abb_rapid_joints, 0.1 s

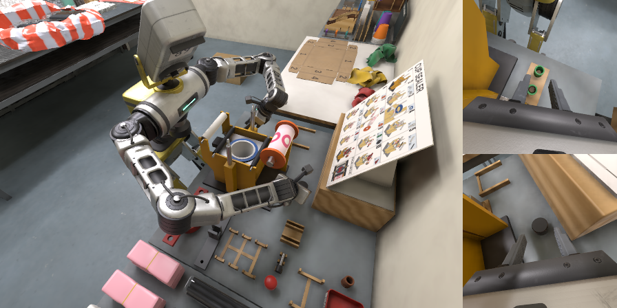R joints 88 29 -103 80 119 -38 -40, 547 -6 61, 17 67 -72, 97 -26 -1, 56. L joints 75 58 -80 122 117 -101 -102, 247 193 86, -58 -10 -81, -18 98 1, 38. Torso joints 259. Base. Camera 565 -502 749, -34 58 -74, 89 46 -5
T_ROB_R: MoveAbsJ [88.2,29.4,-102.8,80.2,118.7,-38.2,-40.4], vmax, fine, tool0;
T_ROB_R: g_MoveTo 56.4;
T_ROB_L: MoveAbsJ [74.8,57.5,-80.1,121.7,116.6,-101.2,-101.9], vmax, fine, tool0;
T_ROB_L: g_MoveTo 37.7;
Set_torso [258.8];
Set_base [0.0,0.0,0.0];

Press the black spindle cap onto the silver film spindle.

T_ROB_L: MoveAbsJ [74.8,57.5,-80.0,121.8,116.5,-101.1,-101.7], vmax, fine, tool0;
